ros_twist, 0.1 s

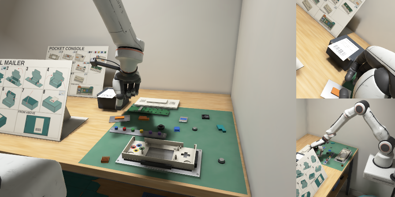R 698 -2 862, -3 17 -98, 96 29 2, 9, tips 25 45 155, 25 88 157, 9 62 105, -14 57 94, -30 56 85. Base. Camera -42 -303 1199, 91 21 -36, 21 -98 -4

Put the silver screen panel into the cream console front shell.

twist: {linear: {x: -0.001, y: 0.001, z: -0.028}, angular: {x: 0.00, y: 0.00, z: 0.00}}
gripper: {position: 0.009}
thumb: {thumb_x: 0.000, thumb_y: 0.000, thumb_z: 0.000}
index: {index_x: 0.000, index_y: 0.000, index_z: 0.000}
middle: {middle_x: 0.000, middle_y: 0.000, middle_z: 0.000}
ring: {ring_x: 0.000, ring_y: 0.000, ring_z: 0.000}
little: {little_x: 0.000, little_y: 0.000, little_z: 0.000}
cmd_vel: {linear: {x: 0.000, y: 0.000}, angular: {z: 0.00}}
